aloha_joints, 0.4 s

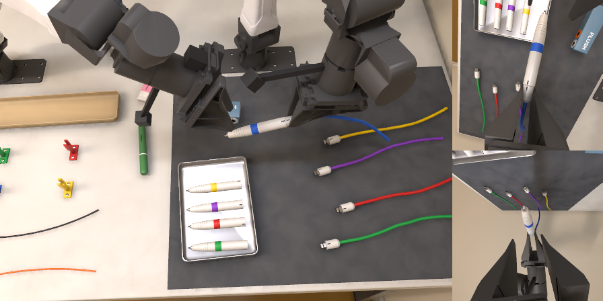R joints 59 35 60 29 70 -27, 331 235 193, 10 84 -53, -98 -1 -20, 42. L joints -23 0 93 84 82 69, 330 345 177, 10 -12 -99, -99 -5 -10, 15. Camera 672 244 758, -44 -2 -90, 3 100 -4
[-0.408, 0.006, 1.625, 1.461, 1.423, 1.210, 0.20, 1.035, 0.614, 1.039, 0.514, 1.215, -0.471, 0.55]

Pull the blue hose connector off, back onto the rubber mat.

[-0.408, 0.006, 1.625, 1.461, 1.423, 1.210, 0.06, 1.043, 0.630, 1.021, 0.504, 1.227, -0.466, 0.55]
